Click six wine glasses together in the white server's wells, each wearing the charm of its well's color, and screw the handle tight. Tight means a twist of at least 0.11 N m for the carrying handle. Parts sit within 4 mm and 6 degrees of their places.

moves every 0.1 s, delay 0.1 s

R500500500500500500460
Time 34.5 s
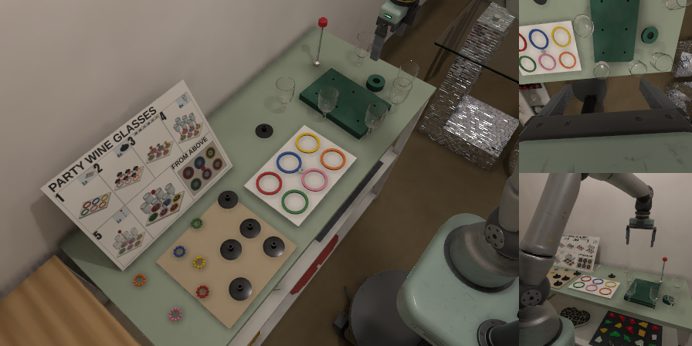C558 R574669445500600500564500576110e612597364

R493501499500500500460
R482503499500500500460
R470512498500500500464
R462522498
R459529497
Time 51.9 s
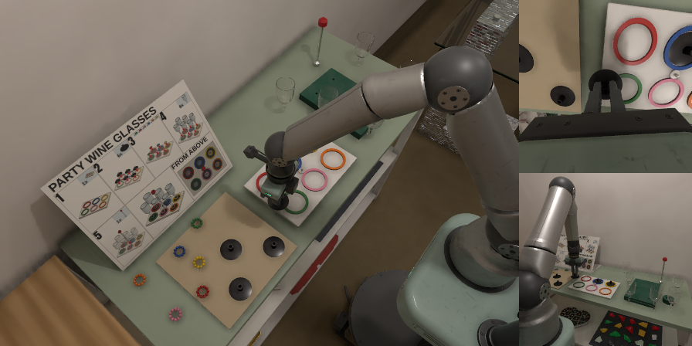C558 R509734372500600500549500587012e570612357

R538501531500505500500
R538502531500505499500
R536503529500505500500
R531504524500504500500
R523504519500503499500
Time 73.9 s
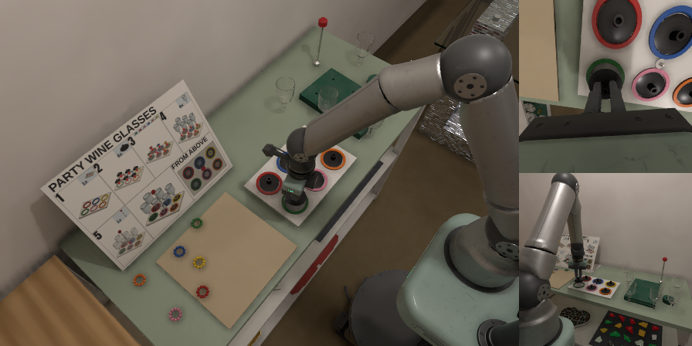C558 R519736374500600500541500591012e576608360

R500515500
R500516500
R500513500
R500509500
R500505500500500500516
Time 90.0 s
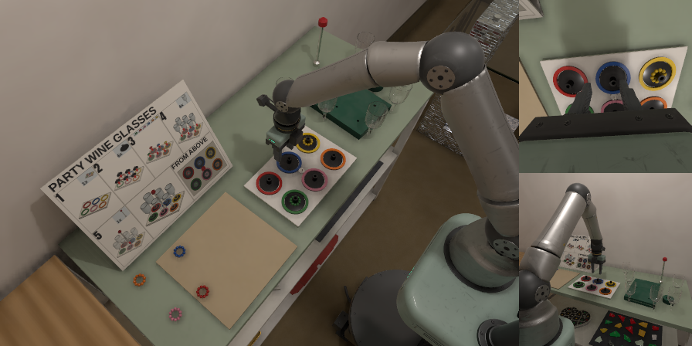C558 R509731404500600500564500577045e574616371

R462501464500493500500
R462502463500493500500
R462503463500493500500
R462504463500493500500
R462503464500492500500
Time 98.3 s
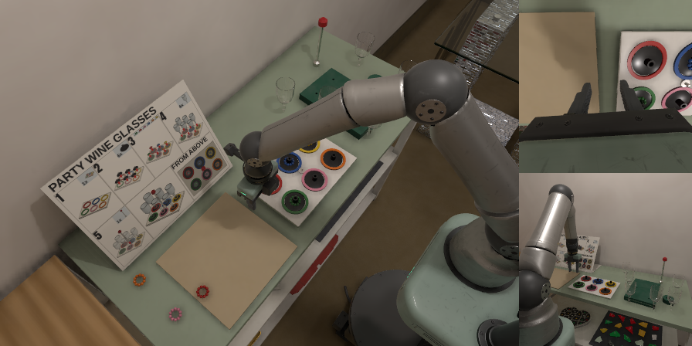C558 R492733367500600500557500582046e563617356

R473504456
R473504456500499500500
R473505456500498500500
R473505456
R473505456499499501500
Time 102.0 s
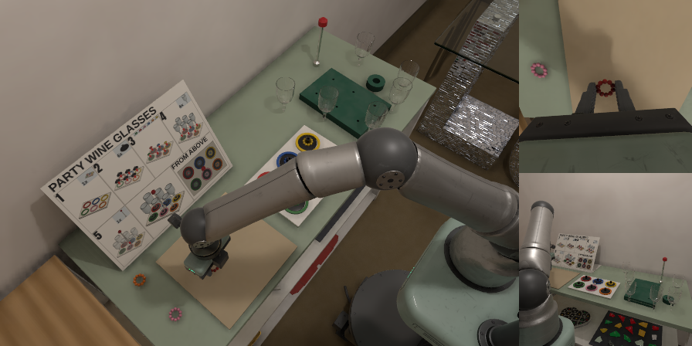C558 R467735327499600500552500586030e544632335

R525495546500498500500
R525496545500498500500
R526498546
R526500546500499499500
R525500546500498500500
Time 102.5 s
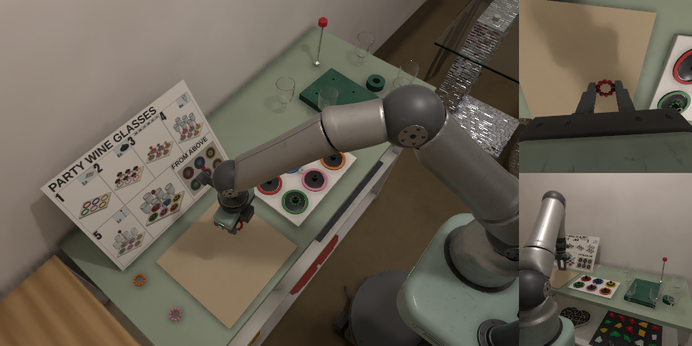C558 R481733353500600500549500587030e554622348

R525501546
R525502546501499500500e517495524
R525503545501498499500
R525503544
R521503538
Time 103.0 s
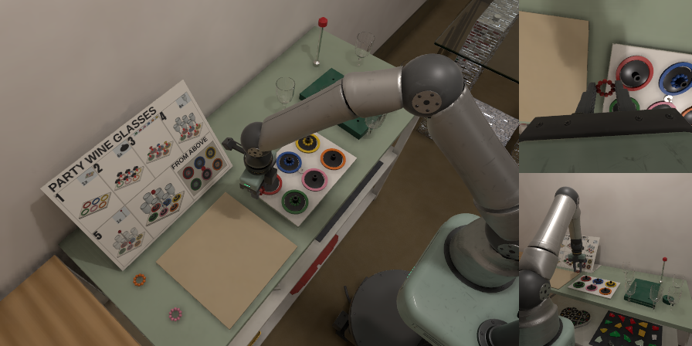C558 R495734379500600500546500589030e563619361

R516503529
R508503516500499500500
R502501505
hold
hold
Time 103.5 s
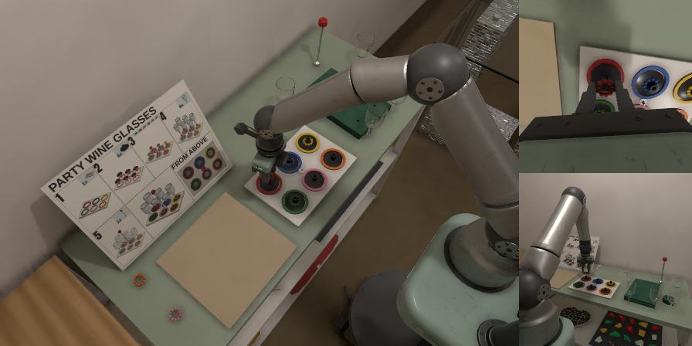C558 R501735389500600500545500589030e567619368

R500506500
R500512500
R501514500
R501512500
R500511500
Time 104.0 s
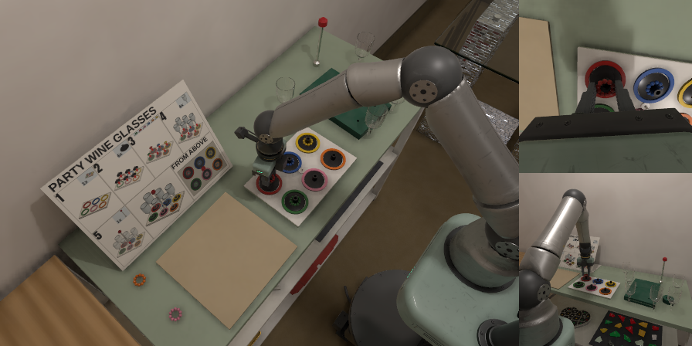C558 R501740389500600500545500589030e566621368

R500512500
R500509501
R500505501500500500512
R500502500
hold
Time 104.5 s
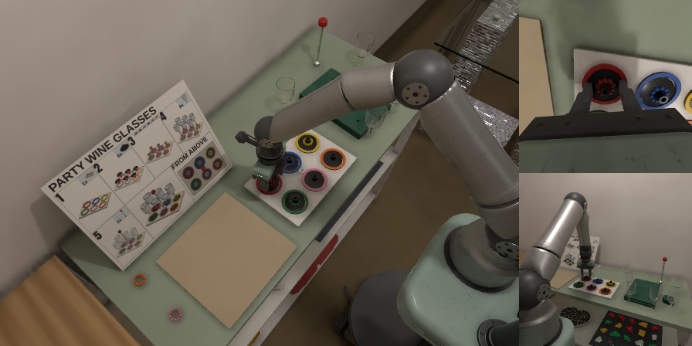C558 R501744390500600500545500589042e564624369

hold
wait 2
R499486499
R497473495500500500503
R489472482500499501500
R479478468500497500500
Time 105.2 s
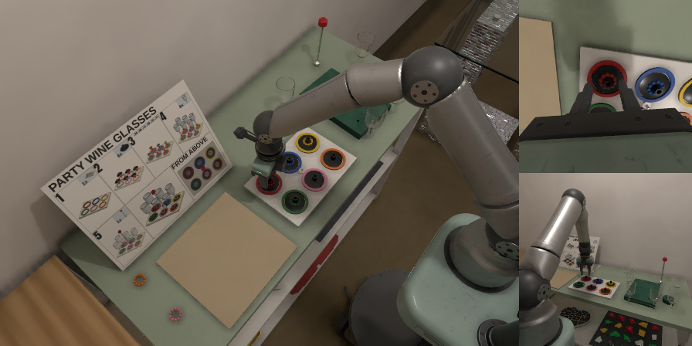C558 R500737388500600500545500589042e566621368

R474484460500497500500
R472488457500497500500
R472492457500496500500
R472495457500496500500
R472497457500496500500
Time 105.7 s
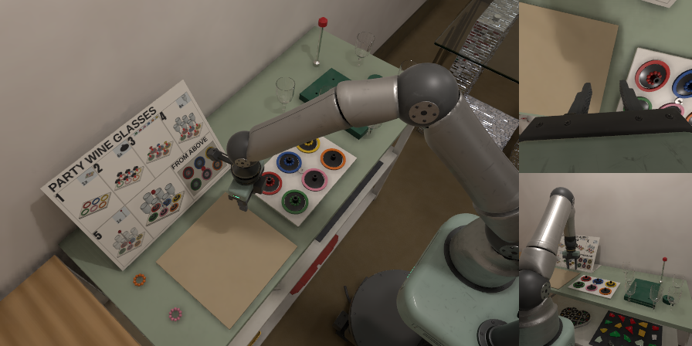C558 R485729365500600500539500592045e561619357

R472498456500496500500
R472498456500496500500
R472499457500496500500
R472501457500496500500
R472502456500496500500
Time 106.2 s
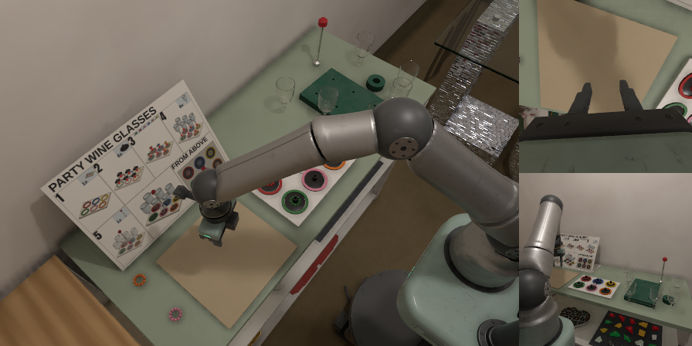C558 R470728340500600500532499595045e550626345

R472503456499496501500
R472504457499496501500
R472506458500496500500
R472509457500496500500
R473512457500496501500
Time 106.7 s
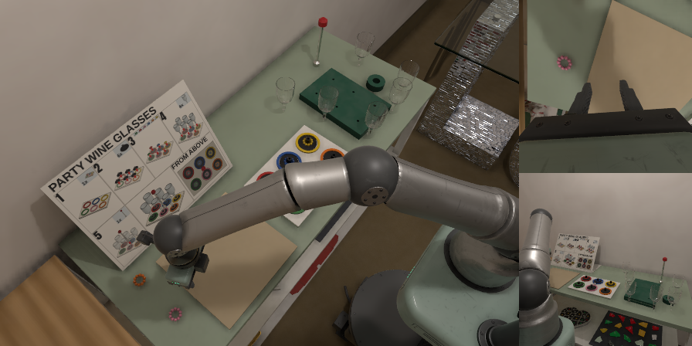C558 R454731316501600500524500597045e539640332

R474515460500497501500
R480519470500498500500
R487521481500498500500
R494513491
hold
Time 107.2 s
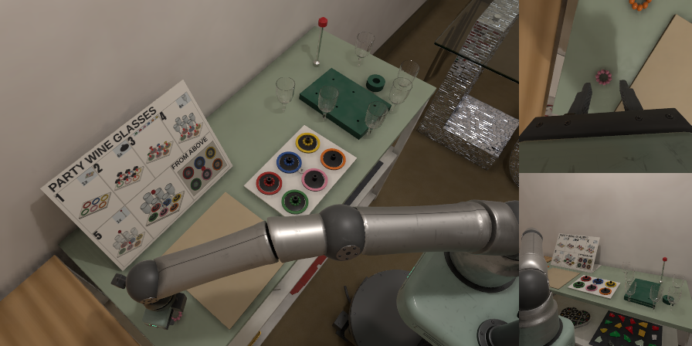C558 R444740299501600500519500598045e531665317

hold
hold
R499508500
R499515500
R499517500
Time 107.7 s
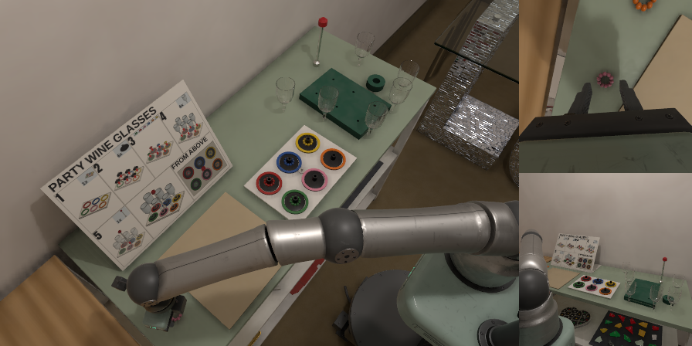C558 R443743299500600500519500598045e531668317

R499514500
R500510500
R500506500
R500502500
hold
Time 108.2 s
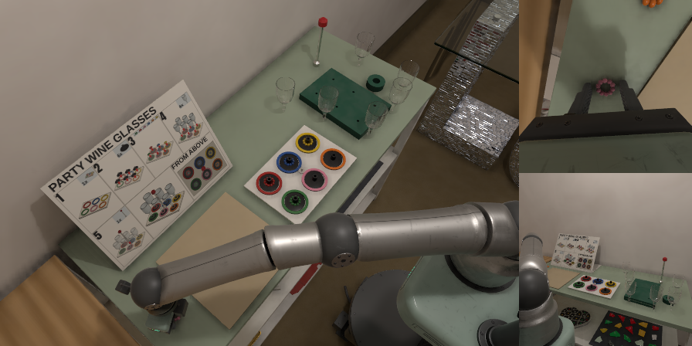C558 R443748299500600500519500598045e530672316

hold
R500500500500500500475
hold
hold
hold
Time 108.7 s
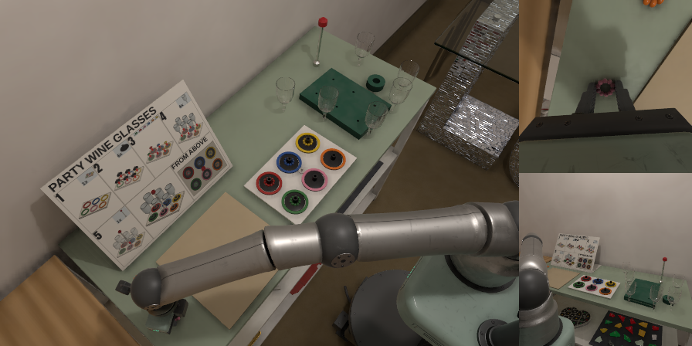C558 R443749299500600500519500598030e530672316

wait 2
R501490501
R504480504500501500500
R513474513500502500500
R523474524500503500500e514442527
R530478532500504500500e519442532
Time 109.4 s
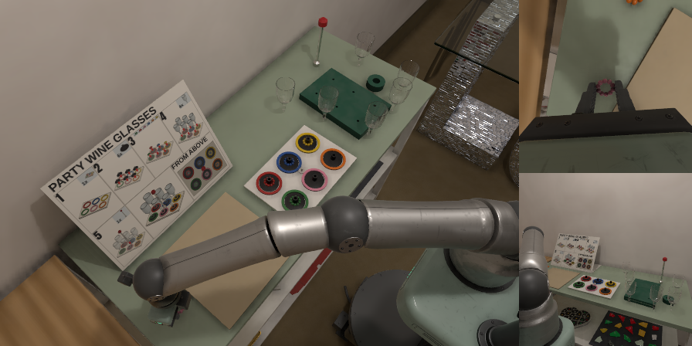C558 R447740303500600500521500598030e532661319

R534485534500504500500
R536490534500505499500
R536492536500505499500
R535495536500505499500
R536496536500505499500
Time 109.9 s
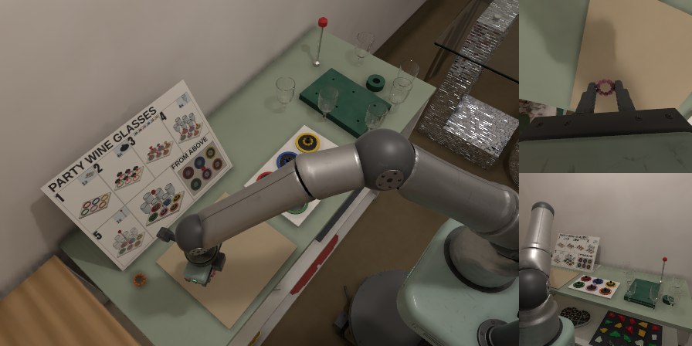C558 R466733322499600500530500595030e544633335

R536497537500505499500
R536498537500505500500
R536499536500505500500
R536499536500506499500
R535500536500506499500
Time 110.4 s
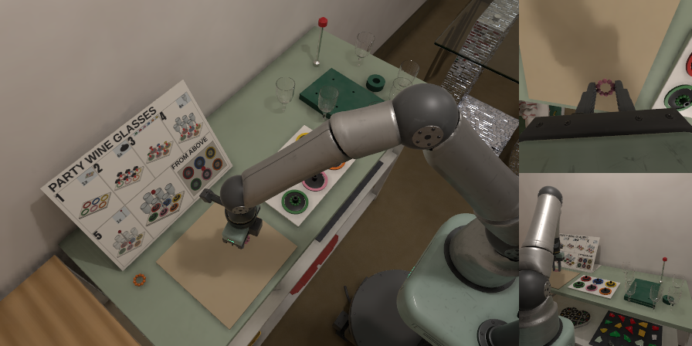C558 R486732343499600500539500592030e557619345

R535501536500505500500
R536501536500505500500
R536501536500505499500
R536502536500505499500
R536502536500505500500
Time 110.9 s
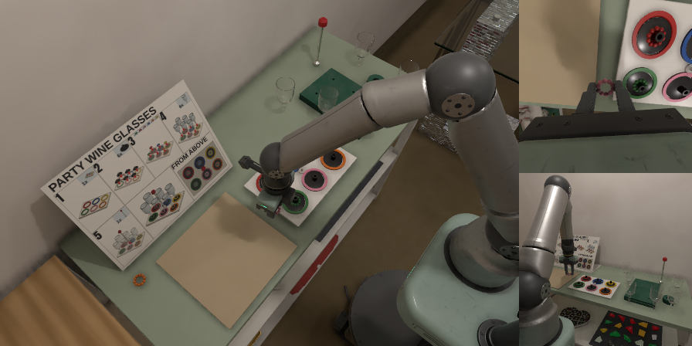C558 R506732363500600500549500587030e569611353

R536502536500505500500
R535503537500505500500
R535504537500504500500
R535504535500504499500
R529503529500503499500e516498515
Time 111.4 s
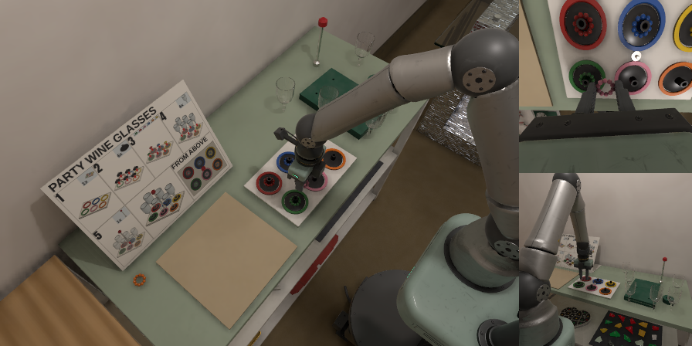C558 R526734384500600500556500583030e580607361

R522503523500502500500
R512502513
hold
R500500499
hold
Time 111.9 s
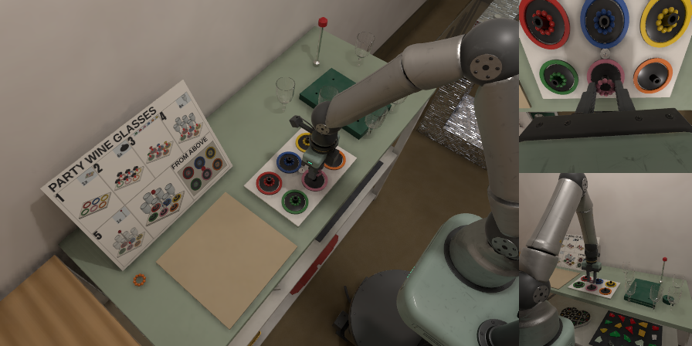C558 R534735392500600500559500581030e585606366

R500501500
R500506500
R500511500
R499513500
R500512499
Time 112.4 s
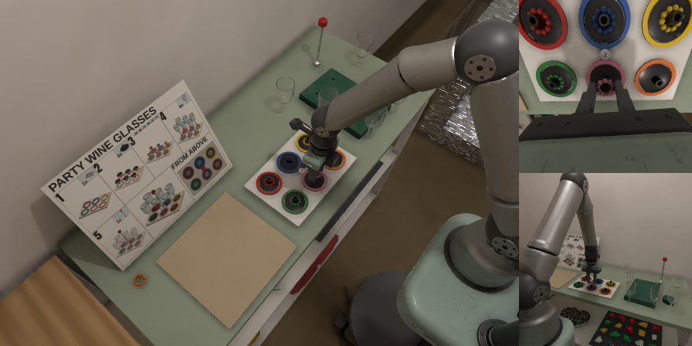C558 R534738392500600500559500581030e584607367

R500512500
R500511500
R500509500
R500505500500500500512
R500502500
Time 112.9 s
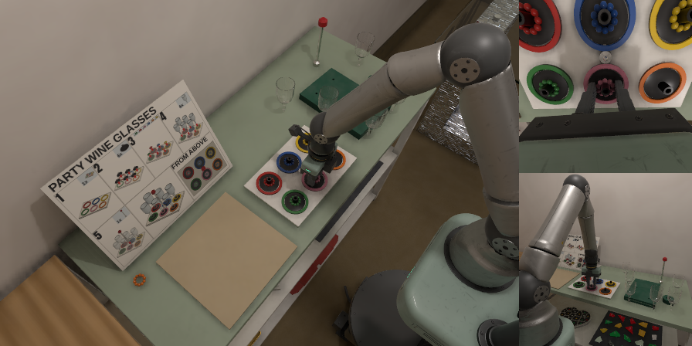C558 R534744392500600500559500581031e580611369

hold
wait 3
R499486499
R495472497501500501504
R481470489502498502500
R465476480502497503500
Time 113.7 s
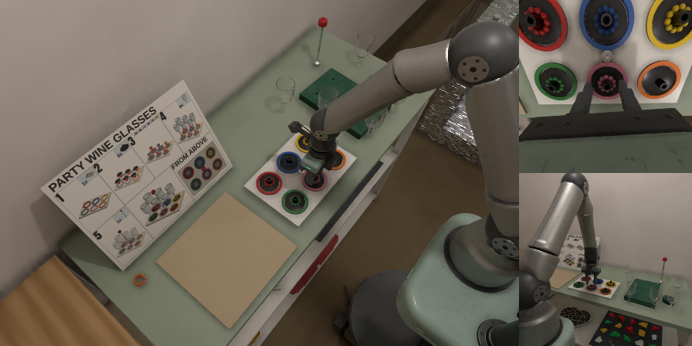C558 R533738392499600500559500581044e583608367

R457483474502497503500
R455488473502496503500
R454492473502496504500
R454494472503496505500
R454495472503495505500
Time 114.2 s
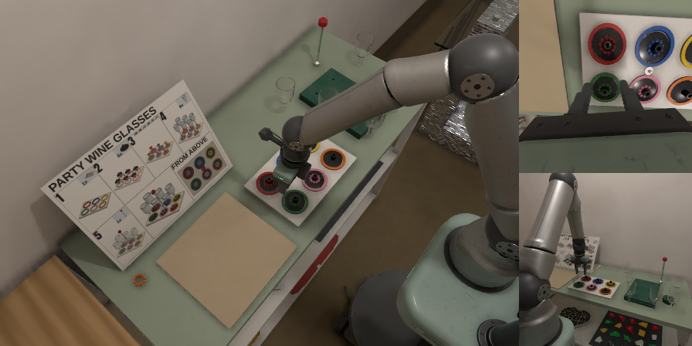C558 R510729378493600504553500585046e576607357

R453497472503495505500
R453498473503496505500
R454498472502495505500
R454499472502495505500
R454499473503495506500
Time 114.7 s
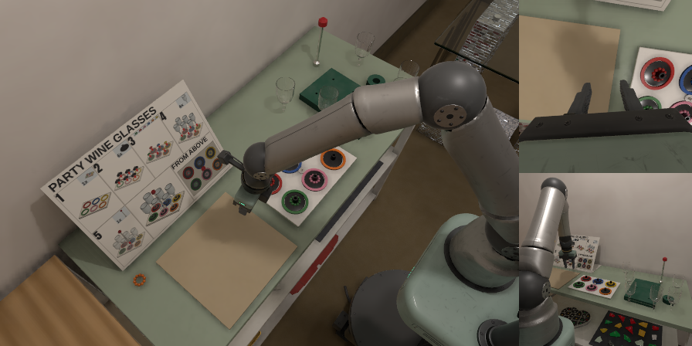C558 R484727362484598508545500589046e564613349

R453500472503495506500
R453501472502495506500
R453502472502495506500
R454503472502496505500
R454504472502496505500
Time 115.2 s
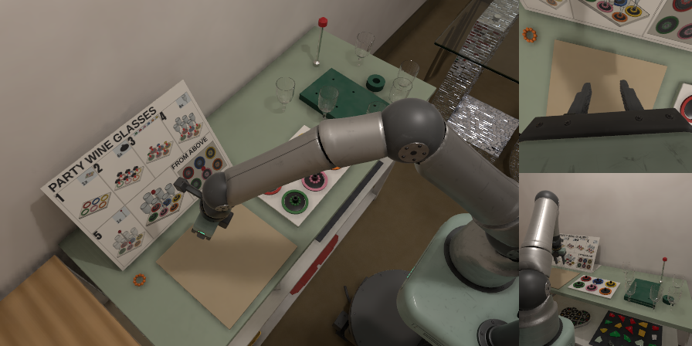C558 R458727346473596511536500593046e551624340

R453505472502495506500
R454506472502495506500
R454508473501496505500
R454511473501496505500
R457515474501496505500
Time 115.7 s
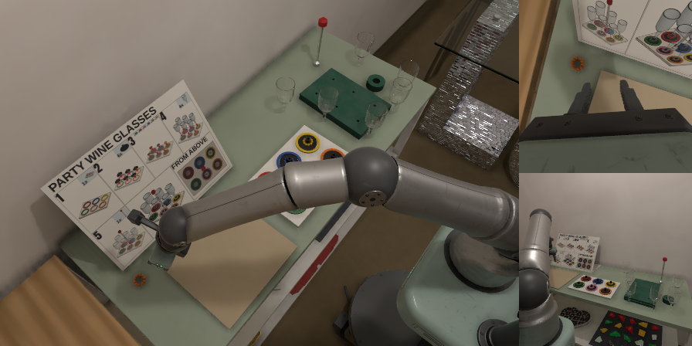C558 R432730330464592511528500596046e538643331

R467518479501497504500
R477520487501498503500
R488512494
R496504499
hold
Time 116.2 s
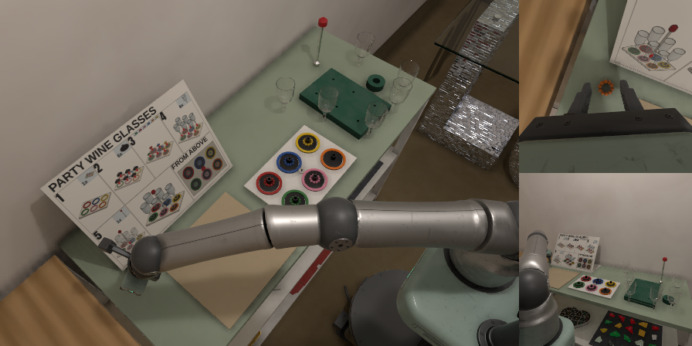C558 R417739320458590510524500597046e530669323

hold
R499509500
R499516500
R499518500
R499513500
